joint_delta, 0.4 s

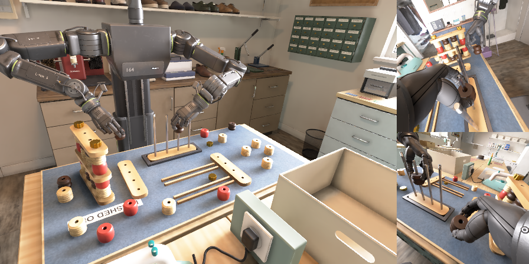R joints 86 86 -120 141 29 -29 87, 356 -188 126, -5 49 -87, 99 11 0, 31, tips 13 17 104, 19 60 105, 5 60 105, -9 36 47, -18 35 43. L joints 64 38 -75 99 103 -61 -17, 430 25 143, -39 -12 -91, -26 96 -1, 31, tips 13 -16 105, 19 -59 105, 5 -59 105, -9 -36 47, -19 -35 43. Torso joints 828. Base. Camera 1161 -347 526, -75 48 -45, 51 86 5

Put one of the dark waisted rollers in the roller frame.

R501501501501503499498486t502529490i498485496m500485494r500499501l500499501 L424473475425471551413485t502469490i499515496m499515494r500500500l500500500 B500500500
